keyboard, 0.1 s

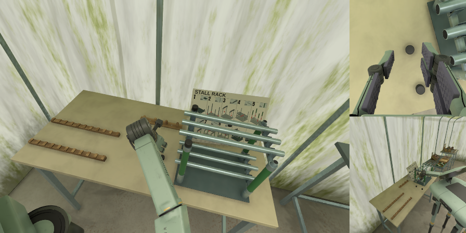R -21 632 458, 22 88 42, 89 0 -45, 43. Base. Camera 781, 6 70 72, 100 -9 0

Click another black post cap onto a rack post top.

> d5 f19 w6 e1
